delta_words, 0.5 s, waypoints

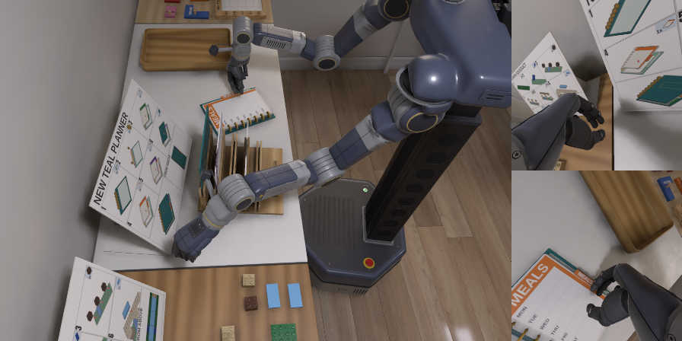R -17 1026 1066, 23 86 -47, -39 52 76, 22, tips 15 28 124, 24 65 125, 6 64 126, -10 41 66, -21 39 60. L -127 979 428, -5 100 -3, 86 6 50, 8, tips 15 -36 125, 23 -58 126, 6 -58 125, -10 -40 66, -22 -39 59. Base. Camera 1075, 4 82 57, 100 -4 0

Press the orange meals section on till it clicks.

R left 4 down 8 near 61 tipnear 4 tipright 2 close 12t500506499i499495499m500496499r500500499l500501499 L right 0 tipaway 0 close 1t499501500i500499500r500500500l500500500 B500500500
